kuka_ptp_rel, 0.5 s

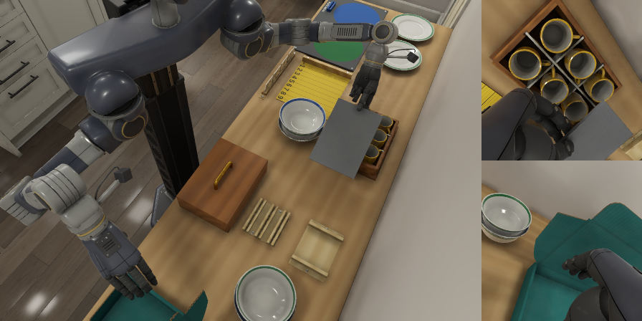R joints 89 76 -46 112 81 -100 12, 377 -401 1128, 0 0 -100, 100 0 0, 96, tips 15 -12 123, 21 106 124, 4 106 125, -13 107 122, -28 104 102. L joints 86 68 -63 80 98 -103 96, 426 399 1027, 26 -91 -31, -3 -33 94, 0, tips 16 -38 124, 24 -54 124, 6 -51 125, -10 -42 56, -22 -41 51. Torso joints 587. Base. Camera 690 -391 1877, -38 38 -84, 70 72 0

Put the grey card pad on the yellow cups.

R: PTP_REL {A1 0.11, A2 -0.06, A3 0.05, A4 0.06, A5 0.04, A6 -0.02, A7 -0.06}
L: PTP_REL {A1 -7.39, A2 8.13, A3 1.47, A4 -30.83, A5 -1.80, A6 -2.09, A7 -23.05}
